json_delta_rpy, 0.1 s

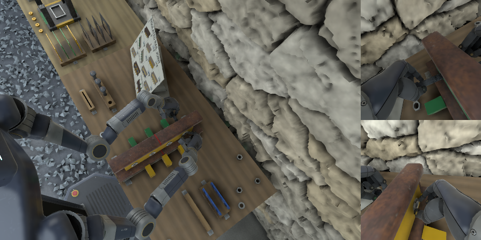R 656 -37 89, -1 71 -71, 100 0 -1, 10, tips 15 29 124, 15 65 125, 6 44 74, -10 40 66, -22 39 60. L 653 92 100, 0 -19 -98, -100 0 0, 2, tips 15 -36 124, 16 -61 126, 6 -45 63, -10 -43 56, -22 -42 50. Base. Camera 321 -341 1286, 27 30 -91, 83 -55 7

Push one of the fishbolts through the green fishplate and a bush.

{"left": {"position": {"x": 0.4, "y": -2.1, "z": -1.3}, "rotation": {"roll": -1.4, "pitch": 0.0, "yaw": 0.0}, "grip": 0.00}}
